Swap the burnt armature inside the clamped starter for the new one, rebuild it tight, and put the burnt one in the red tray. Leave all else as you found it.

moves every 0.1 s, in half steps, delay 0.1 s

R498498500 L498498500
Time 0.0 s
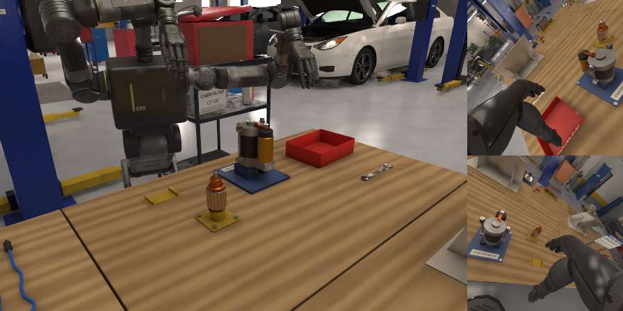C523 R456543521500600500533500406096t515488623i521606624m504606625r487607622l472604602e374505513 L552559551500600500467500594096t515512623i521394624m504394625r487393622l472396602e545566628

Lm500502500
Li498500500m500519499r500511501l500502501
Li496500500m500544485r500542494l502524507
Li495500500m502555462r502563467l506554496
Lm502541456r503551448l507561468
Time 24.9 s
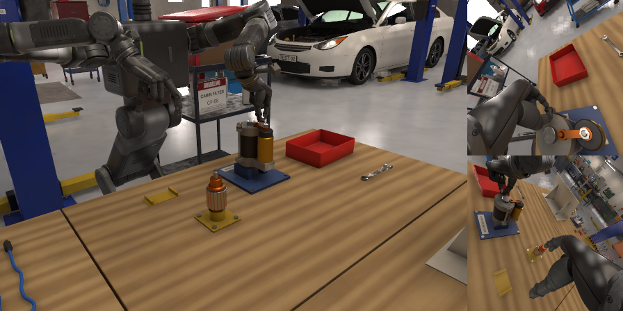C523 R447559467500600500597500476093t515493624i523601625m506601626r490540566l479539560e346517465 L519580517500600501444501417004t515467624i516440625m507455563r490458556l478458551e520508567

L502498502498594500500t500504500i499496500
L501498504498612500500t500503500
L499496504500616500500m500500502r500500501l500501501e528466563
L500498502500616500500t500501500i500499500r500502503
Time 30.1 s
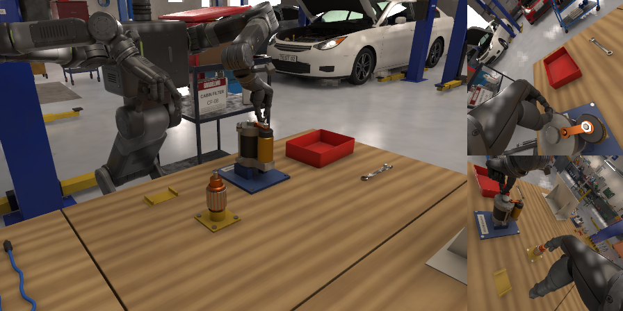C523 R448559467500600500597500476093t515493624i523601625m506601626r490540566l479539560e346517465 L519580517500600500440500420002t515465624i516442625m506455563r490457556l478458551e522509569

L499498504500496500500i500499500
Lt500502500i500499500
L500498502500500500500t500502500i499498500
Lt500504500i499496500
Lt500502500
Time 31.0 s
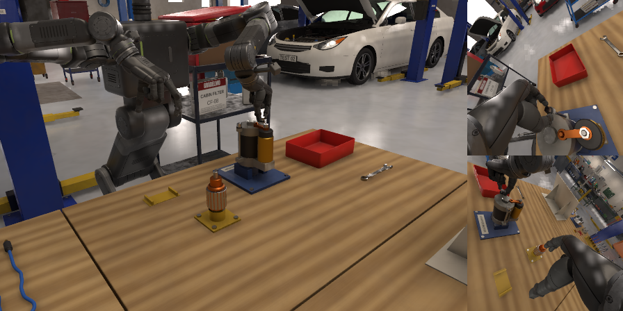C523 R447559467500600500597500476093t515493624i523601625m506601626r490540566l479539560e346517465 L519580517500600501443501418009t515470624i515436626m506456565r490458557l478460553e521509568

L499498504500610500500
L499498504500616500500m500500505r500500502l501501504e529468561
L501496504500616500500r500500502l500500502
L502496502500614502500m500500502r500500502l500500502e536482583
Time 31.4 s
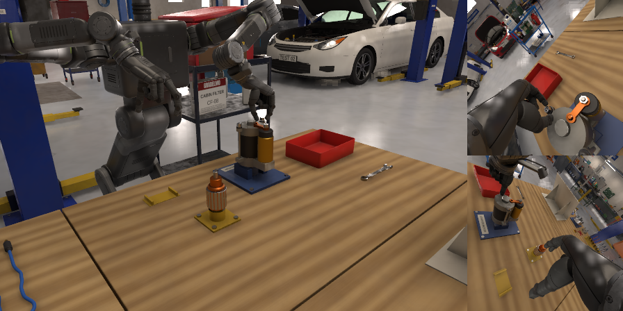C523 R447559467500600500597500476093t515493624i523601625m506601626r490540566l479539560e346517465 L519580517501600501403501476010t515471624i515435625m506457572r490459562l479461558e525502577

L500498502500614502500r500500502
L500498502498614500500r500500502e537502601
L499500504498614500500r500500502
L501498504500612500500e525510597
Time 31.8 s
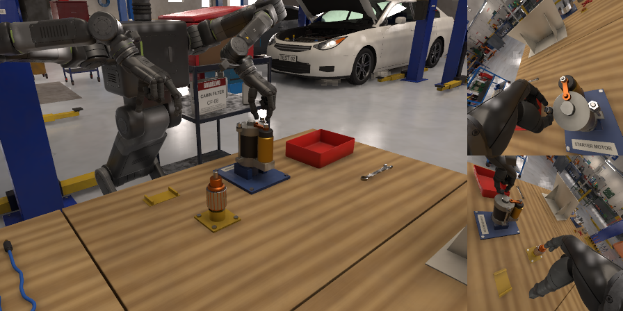C523 R448559467500600500597500476093t515493624i523601625m506601626r490540566l479539560e346517465 L519580517500600500417500556010t515471624i515435625m507457574r490460565l479461560e533500595

L501498504500594502500e510498566
L502498500498574502500e500488538
L502498500500564502500
L502498500500562500500
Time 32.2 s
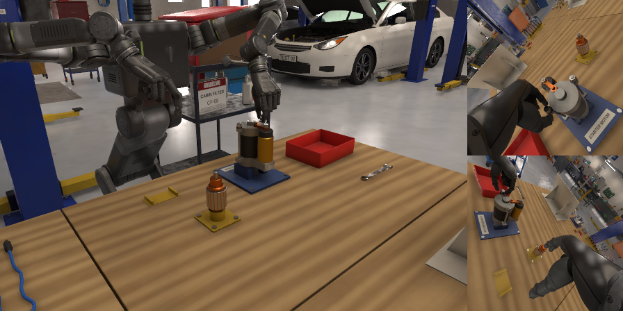C523 R448559467500600500597500476093t515493624i523601625m506601626r490540566l479539560e346517466 L519580518500600500473500596010t515471624i515435625m507457574r490460566l479461560e536500610

L502496500498560500500e513532520
L502498500498558500500e522566518
L502498502500560500500e522580514
L502500502500566500500e519590505
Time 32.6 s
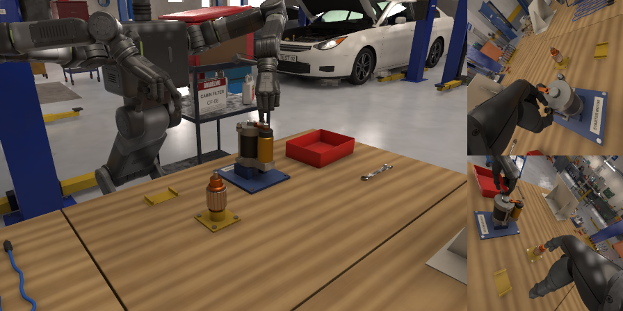C523 R447559467500600500597500476093t515493624i523601625m506601626r490540566l479539560e346517466 L519580517500600500515500599010t515471624i515435625m507457574r490460566l479461560e538506613

L502498502500576500500e514602490
L500498502500586500500e506596464
L500500502500598500500
L500498500498608500500
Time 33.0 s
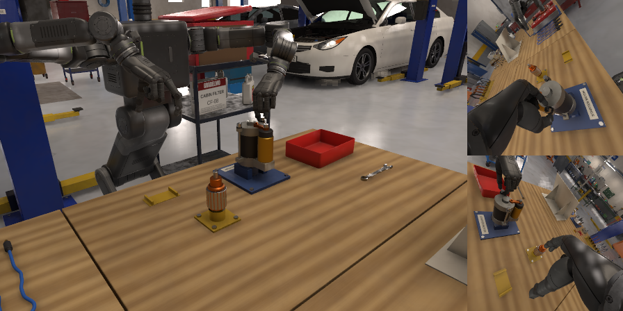C523 R448559467500600500597500476093t515493624i523601625m506601626r490540566l479539560e346517466 L519580517500600501564500577010t515471624i515435625m507457574r490460566l479461560e541526611

L498498500500616500500t500496500i500503500
L498498502500616500500
L498498502500580500500i500503500
L500498502500534500500t500497500i500504500
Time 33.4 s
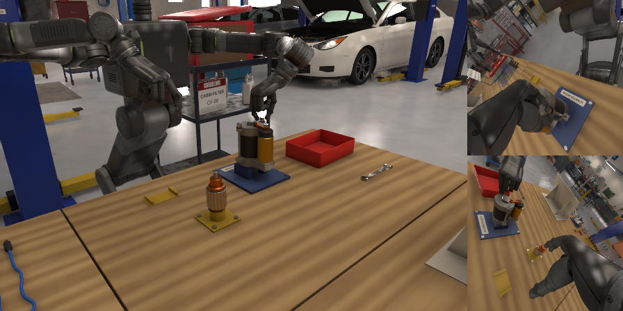C523 R448559467500600500597500476093t515493624i523601625m506601626r490540566l479539560e346517466 L519580517499600500600501508006t515468624i515437625m507457574r490460566l479461560e537532591

L501496504t500502500
L501496506500498498500t500502500i500504500
L499498504500462498500i500504500e513494532
L500500502500418498500i500502500
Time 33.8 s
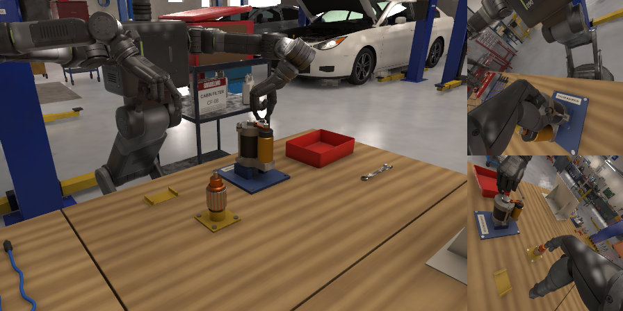C523 R447559467500600500597500476093t515493624i523601625m506601626r490540566l479539560e346517466 L519580517498600500600501493004t515468624i516440625m506457574r490460566l479461560e535532587

L501498504500392498500t501495499i501504499e528490602
L503498505500384500500t501489497i501509496m500500497r500500497l500500497
L502496502498392500500t502486496i503514495l501500497e513472585
L502496500498402500500t501489497i502514495m500500497r500500497e507456572
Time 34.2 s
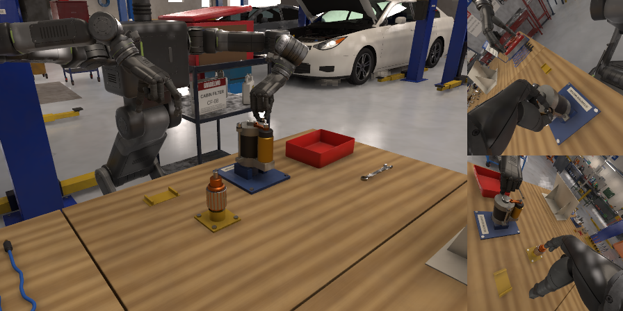C523 R447559467500600500597500476093t515493624i523601625m506601626r490540566l479539560e346517465 L519580517500600501582499557002t515466624i516441625m506457573r490460565l479461559e540530605

L502496502498412500500m500500497r500500497l501499498
L502498502498418500500t502489497m500500497l500500498
L501496504498422500500m500500497r500500497l500500498
Re498500500 L501498504498424500500m500500497r500500497l500500498e499484508
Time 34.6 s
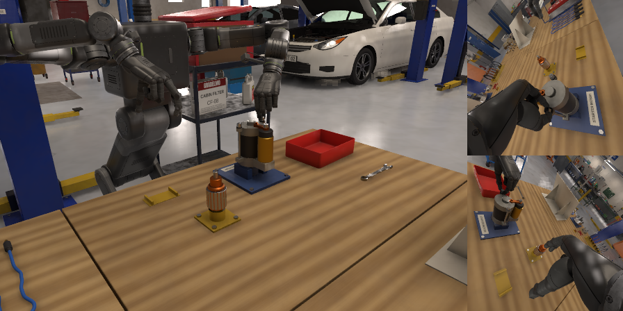C523 R447559467500600500597500476093t515493624i523601625m506601626r490540566l479539560e346517465 L519580517500600501530499595001t514465623i516442625m507457569r490460561l479460556e541522615

L501498504500422500500
L501498504500418500500t503490497m500500497r500499497l500499498
L502498502498414498500
L499498504500402498500
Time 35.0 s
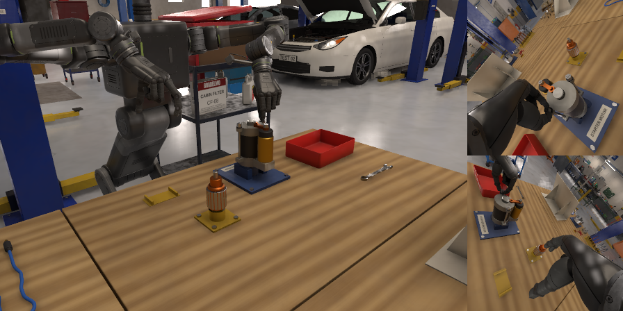C523 R447559467500600500597500476093t515493624i523601625m506601626r490540566l479539560e346517465 L519580517499600500474500597001t514465623i516442625m507457566r491459558l479460553e541519614

L499496504500390498500i502513495m500499498r499499499l500499499
L499498504500384500500t501491497i502512495l500499499e478494395
L499498504500384500500t501490497i502514495r499499499l500499499
Re502498500 L497498504502384500500i502513495m500499499r500499499e464494395
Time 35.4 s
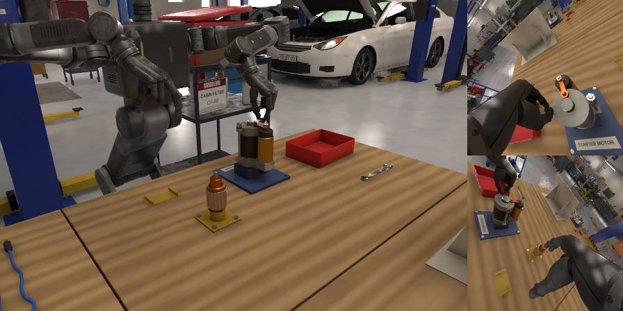C523 R448559467500600500597500476093t515493624i523601625m506601626r490540566l479539560e346517465 L519580517500600500421500561001t515465624i516442625m507456564r490458557l478459552e538519598

L497498504502384500500t502489496e451466399
L497498504502384498500e442438406
L497496504502386498500e440440420
L497496504502386500500e448464435
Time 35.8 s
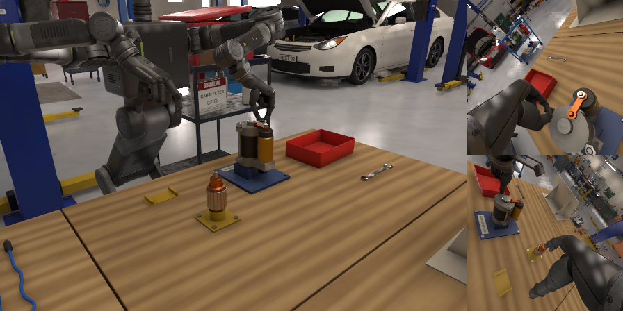C523 R448559467500600500597500476093t515493624i523601625m506601626r490540566l479539560e346517465 L519580517500600500404500471002t515465623i516443625m507455563r490457556l478458551e529513578

L497496504500398500500t501493498i502508497e458482449
L498496502500440500500t500498500i500502500
L500496502500478500500t500501500i500499500
Lt500502500i499499500
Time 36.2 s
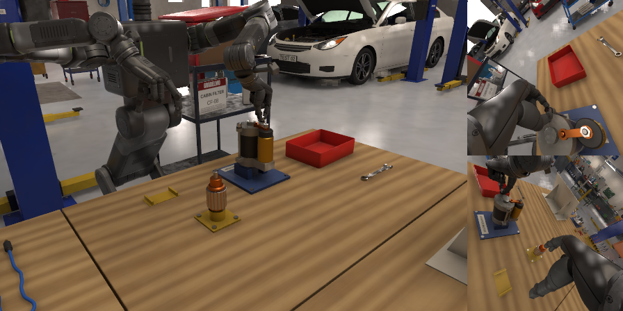C523 R448559467500600500597500476093t515493624i523601625m506601626r490540566l479539560e346517465 L519580517501600501444501417002t515466623i516442625m507455563r490457556l478458551e520508568

L500498502498514500500t500502500i500499500
L500498502498556500500t500502500i500498500e507478519
L500498502500594502500i500498499
L501498504500612500500t500501500e524466552
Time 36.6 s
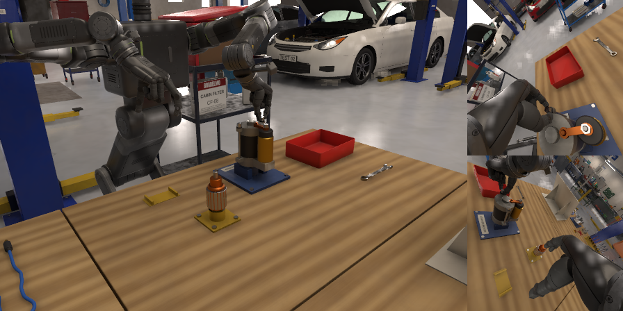C523 R447559467500600500597500476093t515493624i523601625m506601626r490540566l479539560e346517465 L519580517501600500432501427006t515468624i516439626m507455563r490457556l478458551e521506569

L501498504500616500500
L499498504500614500500i499499500m500500501r500500501l500500501e533474574
L499498504500616500500t500501500i499498500m500501505r500500503l501502503
L500498502500614500500t500502501i500498501m500503506r500501504l500501503e538492595
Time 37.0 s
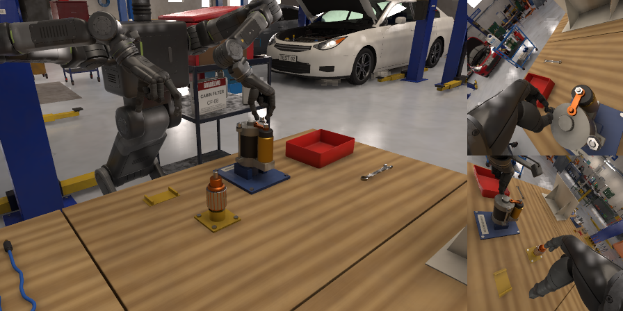C523 R447559467500600500597500476093t515493624i523601625m506601626r490540566l479539560e346517465 L519580517500600500400500501007t515469624i516438625m507455563r490458556l478458551e527500582

L500498502500616500500m500501504r500502507l501502505
L500498502500614502500m500500502r500500504l500501503e531510600
L501498504498608502500t500501500m500500502r500500503l500500503
L502498502498590502500r500500502l500500502e510496564
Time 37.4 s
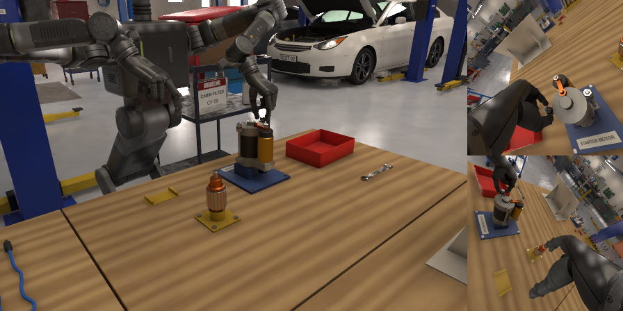C523 R447559467500600500597500476093t515493624i523601625m506601626r490540566l479539560e346517465 L519580517500600501434500575010t515471624i516435626m507457568r490459563l479460556e534500601

L504498503500574502500m499500502
L502496500500564500500m499500502r500500502e499490520
L502498500498562500500m500500502r500500502l501500501e507516519
L502498500498558500500m500500502r500501501e517546521
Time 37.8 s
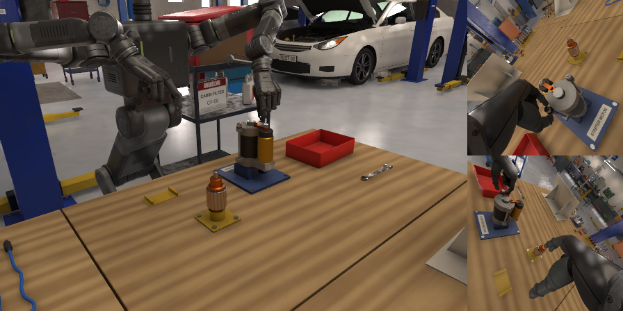C523 R447559467500600500597500476093t515493624i523601625m506601626r490540566l479539560e346517465 L519580517500600501486499599010t515471624i516435626m506457570r490459565l478460558e536499611

L504500503500558500500m500500502r500501501e523574520
L502498502500558500500m500500502e521584509
Re500500500 L500500502500568500500e516592499
L500498502500580500500m500499501e511598481
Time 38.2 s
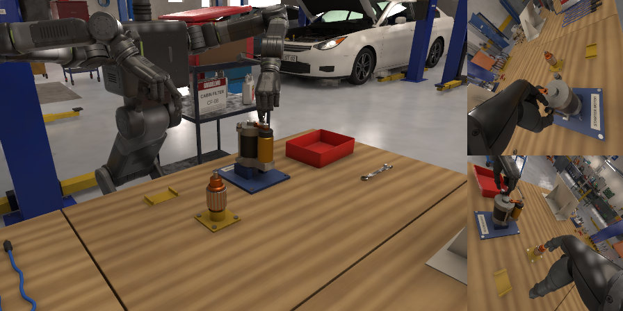C523 R448559467500600500597500476093t515493624i523601625m506601626r490540566l479539560e346517465 L519579517500600500528500596010t515471624i516435626m506457573r490460566l479460559e540512614

L500498502500588500500m500499501e504586462
L500500502500600500500
L500500502500610500500t500497500i500503500
L498496500498616500500t500495500i500506500e476510395
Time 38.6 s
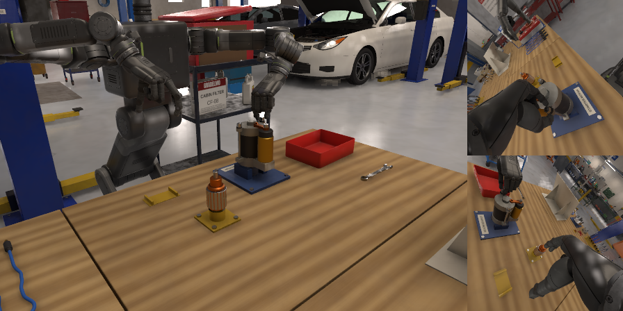C523 R448559467500600500597500476093t515493624i523601625m506601626r490540566l479539560e346518465 L519580517500600500573500569010t515471624i516436626m506456574r490460566l479460559e541529606

L498498500500610500500
L498496502500570500500t500495500i500506500
Lt500496500i501506500
Lt500500499i501506500
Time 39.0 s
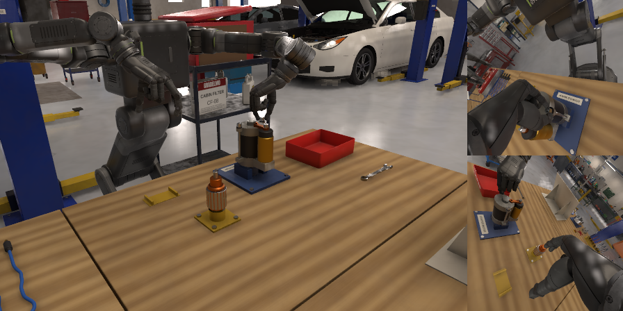C523 R448559467500600500597500476093t515493624i523601625m506601626r490540566l479539560e346517465 L519580517499600500600501498004t515467624i516441626m506456574r490460566l479460559e535531588

L501498504t501495498i501506498r500500499
L502498502500492498500t502489496i502511495m500500497r500500497l500500498
L502498500500454498500t502484495i503515493e514494539
L502498502500412498500m500500497r500500497l500500497
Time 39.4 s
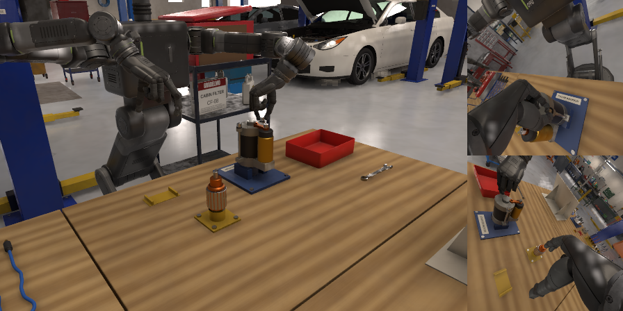C523 R447559467500600500597500476093t515493624i523601625m506601626r490540566l479539560e346517466 L519579517499600500600501494002t515467624i516443626m506456574r490460566l479460559e535531588

L501496504498388500500m500500497r500500497e528488606
L501496504498384500500m500500497r500500497l501499498
L501496504498396500500t503487496m500500497r500500497l501499498e511468583
L500496502498406500500e504456561
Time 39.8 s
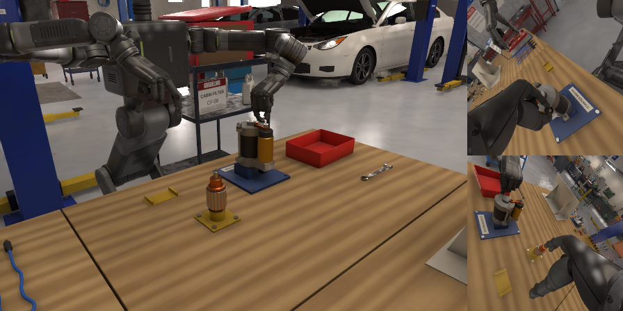C523 R448559467500600500597500476093t515493624i523601625m506601626r490540566l479539560e346517465 L519580517500600501579499562001t513465624i517443626m507456569r490460561l479460556e540529606

L500496502498414500500t504488496m500500497r500500497l500500498
L499496504498422500500
L499496504498426500500t504487496m500500497r500499498l500500498e496458514
L499498504500426500500e499480504
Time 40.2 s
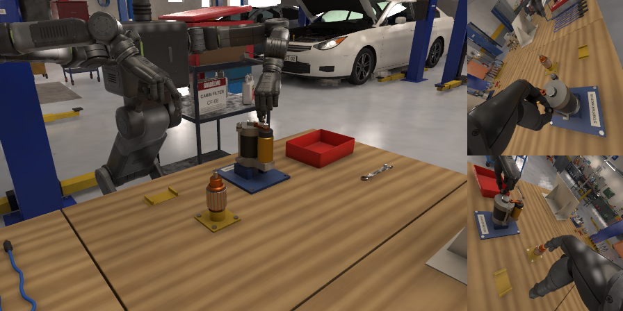C523 R447559467500600500597500476093t515493624i523601625m506601626r490540566l479539560e346517465 L519580517501600500527500596001t514465624i517443626m507456566r491460558l479460553e541520616

L497498504500422500500i501515494m500499498r499499499l500499498
L499498504500416500500
L499498504500410500500t505488496m500499499r499499499
L499496504500398498500
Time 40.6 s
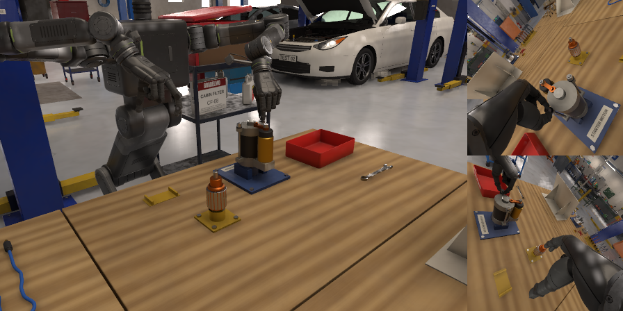C523 R448559467500600500597500476093t515493624i523601625m506601626r490540566l479539560e346516466 L519580517500600500472500596001t515465624i516442626m507455564r490459557l478459551e541517614

L498496502500388498500e484490406
L498496502500384498500t501488496r500498499
L498496502500382498500
L498496502502384498500e464500393
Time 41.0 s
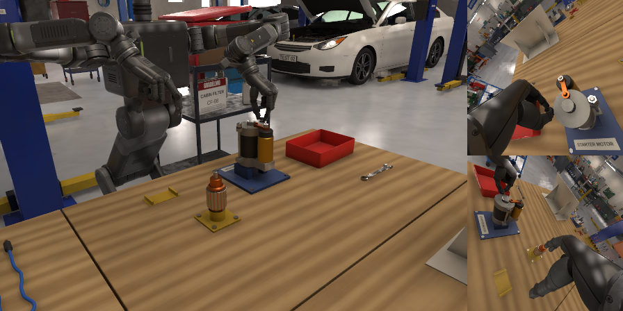C523 R448559467500600500597500476093t515493624i523601625m506601626r490540566l479539560e346517465 L520580517499600499412500548001t517465624i516443625m507455563r490458556l478459551e538517597

L498498502502384498500e451470399
L497498504502386498500e441440410
L497496504502384500500e442452420
L498496502502384500500e448474433
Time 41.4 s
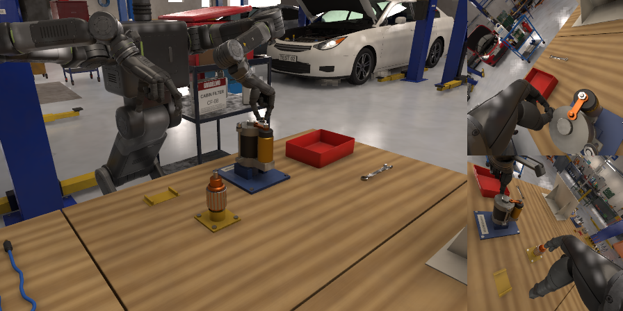C523 R448559467500600500597500476093t515493624i523601625m506601626r490540566l479539560e346517465 L519580517500600499405500468001t515465624i516443625m507455563r490457556l478459551e528511577

L500496502502404500500t501493498i501509497e458482449
L498496502500448500500t500499500i500501500
L498496502500482500500t500501500i500499500
Lt500502500i500499500
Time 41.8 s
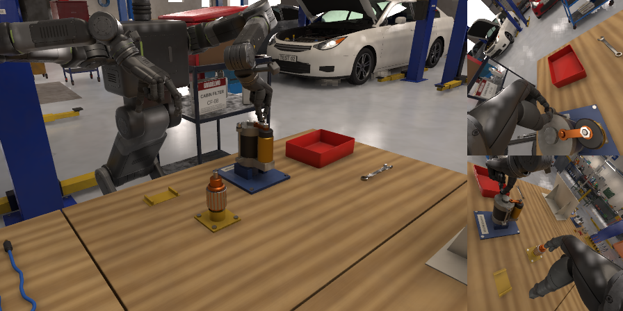C523 R447559467500600500597500476093t515493624i523601625m506601626r490540566l479539560e346517465 L519579517500600500444501417002t515466624i516442626m507455563r490457556l478459551e520507568

L500498502500522500500t500502500i500499500
L500498502500566500500t501503500i500498500e509478522
L499498504500600500500t500503500i499496499
L499498504500614500500t500502500e524464554
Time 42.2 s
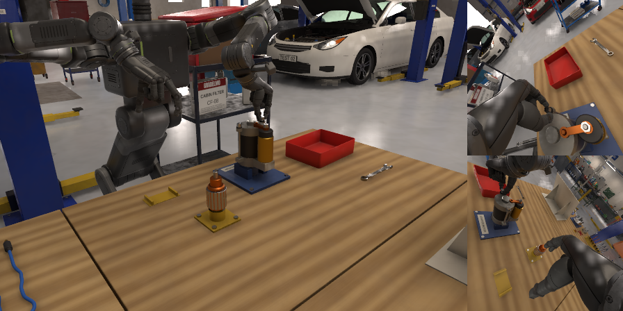C523 R448559467500600500597500476093t515493624i523601625m506601626r490540566l479539560e346517465 L519579517500600500436501423005t515468624i516439626m507455563r490457556l478459551e521505569

L501496504500616502500
L501496504500614500500i500498500m500502503r500502504l500500502e534478576
L499498504500614500500t500501500i500499500m500501503l500501503e535484585
L499500504500614500500m500501507r500502507l501502506
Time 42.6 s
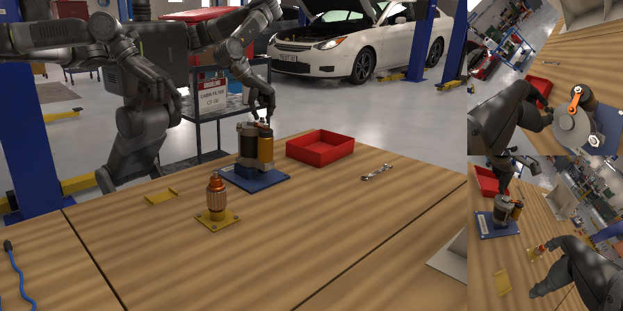C523 R447559467500600500597500476093t515493624i523601625m506601626r490540566l479539560e346517465 L519579517500600500400500505009t515470624i515436625m507455564r490457557l478459551e527499583

L500498502500614502500l500501503e536506603
L500498502500614502500r500500504
L502498502498606500500m500500502r500500502l500500502e519510582
L504498503498586500500m500500502r500500502e506494554
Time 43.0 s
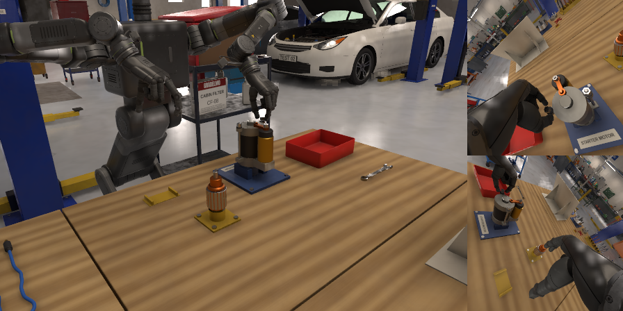C523 R447559467500600500597500476093t515493624i523601625m506601626r490540566l479539560e346517465 L519579517500600501437499578010t515471624i515435625m507457570r490459563l478460556e535500603

L504498503500570502500r500500502
L502498502500564502500m499500502l500500502
L502498500498560502500m499500502e509522520
L502498500498558500500e518552517
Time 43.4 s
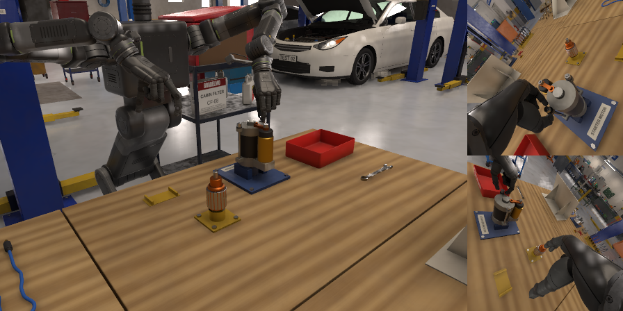C523 R447559467500600500597500476093t515493624i523601625m506601626r490540566l479539560e346517466 L519579518500600501489499599010t515471624i515435625m507457572r490459566l478460558e536499611

L502498500500558500500l501501501e523576518
L502500502500558500500e521584509
Re500500500 L502500502500568500500e515592496
L500500502500582500500e510600475
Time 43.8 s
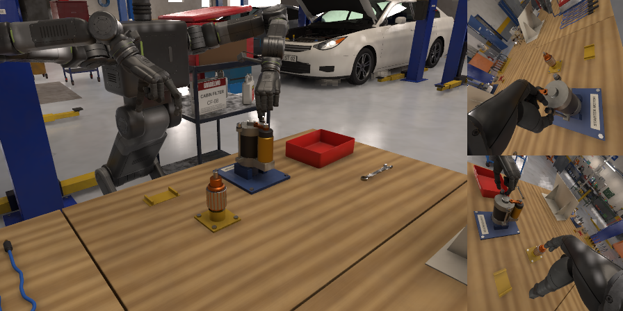C523 R448559467500600500597500476093t515493624i523601625m506601626r490540566l479539560e346517465 L519579517500600500530500595010t515471624i515435625m506457574r490459566l479461560e540513614

L500498502498592500500
L500498502498604500500
L500496500498610500500t500497500i500503500
L498498502500616500500t500496500i500504500
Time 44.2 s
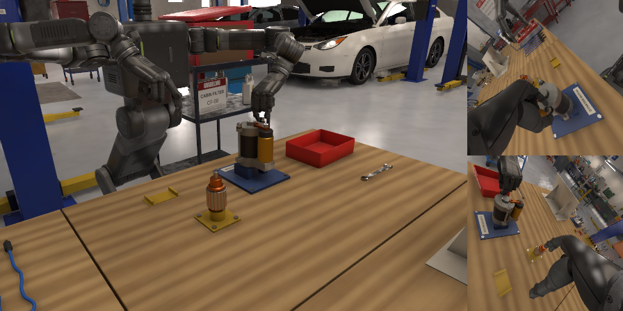C523 R448559467500600500597500476093t515493624i523601625m506601626r490540566l479539560e346517465 L520579517500600500581500558010t515471624i515435625m506457574r490459566l479461560e540529605

L498498502500602498500i500504500e471502402
L498498502500562498500t499497500i500505500
Lt500497500i501505500
L501498504t500501500i501505500
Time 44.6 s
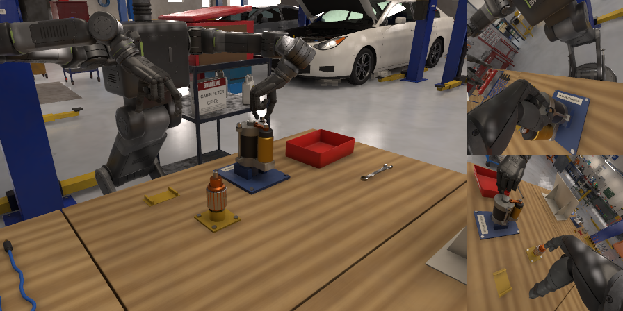C523 R448559467500600500597500476093t515493624i523601625m506601626r490540566l479539560e346517465 L519579517499600500600501494005t515468624i515439625m506457574r490459566l479461560e535531588

L501498504500486498500i500505500
L502498502500444498500t500496499i500504499
L502498502500406500500t501489497i501509496m500500498r500500497l500499498e527494587
L503498505500386500500t502485496i503514494m501500497l501500497
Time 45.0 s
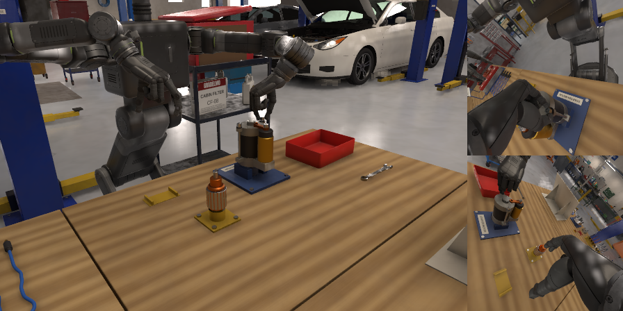C523 R447559467500600500597500476093t515493624i523601625m506601626r490540566l479539560e346517466 L519579517500600500600500509003t515468624i516442626m506457574r490459566l479461560e537531592

L501498504498388500500r500500497l501500497
L499496504498396500500m500500497r500500497l501500497e510464579
L499496504498408500500i502515494m500500497r500500497
L499498504498416500500m500500497r500500497l500500498e500452540
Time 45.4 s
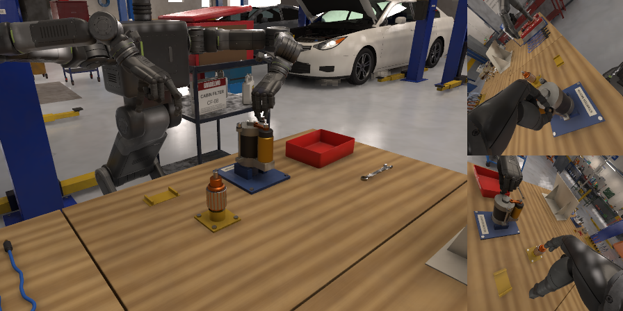C523 R448559467500600500597500476093t515493624i523601625m506601626r490540566l479539560e346517466 L519579517500600500564499577001t514465624i517442626m507457571r490460562l479461556e541526610

L499498504498422500500i501514495m500500497r500500497l500500498
L499498504500426500500
L497498504500426500500t503488496m500500497r500499497l500499498e500486502
L499498504498420500500
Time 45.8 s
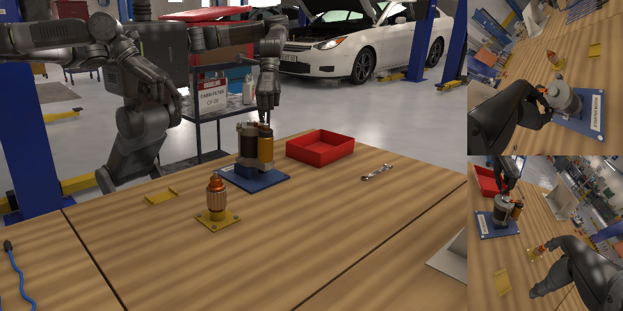C523 R447559467500600500597500476093t515493624i523601625m506601626r490540566l479539560e346517465 L519579517500600501512499599001t514465624i516442626m506456567r490460559l479461554e541518616

L499498504498416500500m500500497
L498498502500406500500m500499498r500499499l500499499
L498498502500394500500
L498496502500388498500e484490406
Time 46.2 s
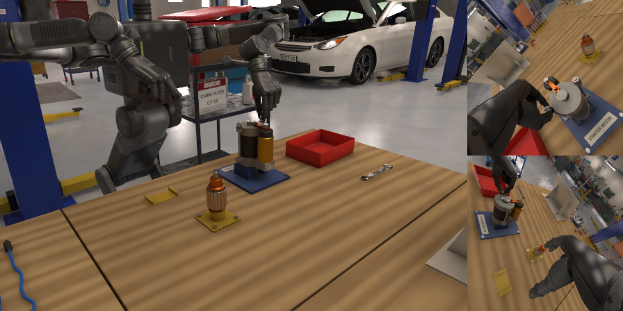C523 R448559467500600500597500476093t515493624i523601625m506601626r490540566l479539560e346517465 L519579517499600500453499588001t515464624i516442626m507456564r490459557l479460552e540517611

L498496502500384498500m500499499r499499499l500499499
L500498502500384498500e471500392
L498498502502384498500e459492398
L498498502502384498500e449464401
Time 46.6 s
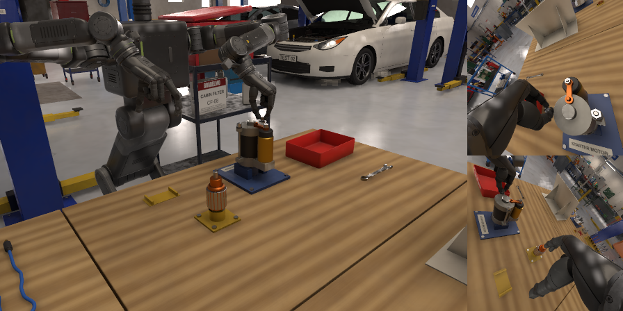C523 R448559467500600500597500476093t515493624i523601625m506601626r490540566l479539560e346517465 L519579517500600499403500525002t515465624i516442626m507455563r490458556l478458551e536517591

L498498502502384498500e441444412
L499496504502384498500e442456422
L499496504500386500500e449472437
L500496502500412500500e462482458
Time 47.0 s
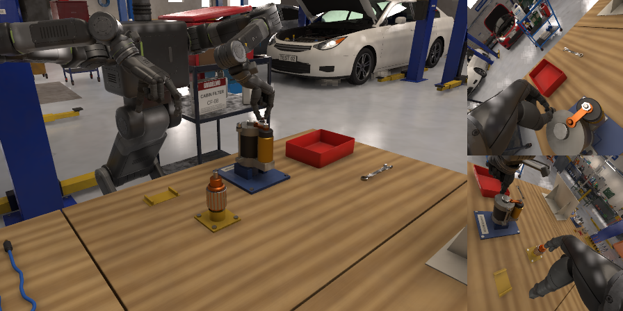C523 R447559467500600500597500476093t515493624i523601625m506601626r490540566l479539560e346517465 L519579517500600500411500454002t515465624i516442626m507455563r490457556l478458551e525509573

L500496502500458500500
hold
Lt500490497i502513495r500499500
Lt499496499i501507498
